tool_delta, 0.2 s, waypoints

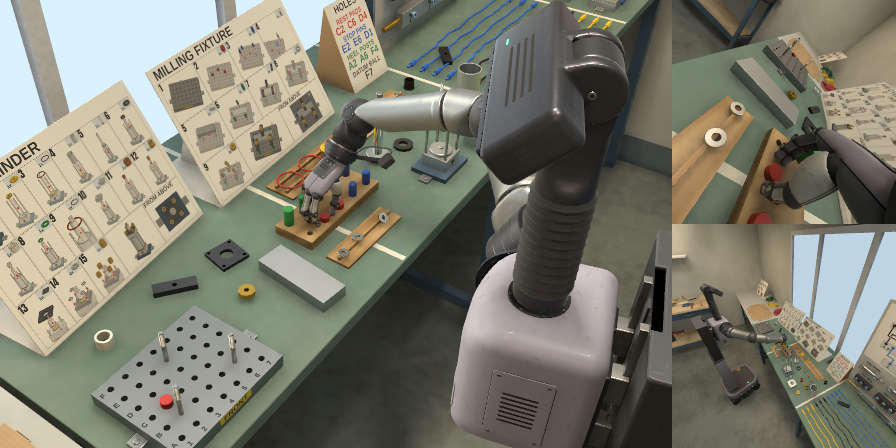R -29 946 1142, 0 100 0, -77 0 -64, 29, tips 13 18 105, 20 60 106, 6 61 105, -8 34 55. Base. Camera 1819, 0 65 76, 100 1 0

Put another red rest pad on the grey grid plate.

R500500501500500500494t500505500i500494500m500495500r500500500 B500500500
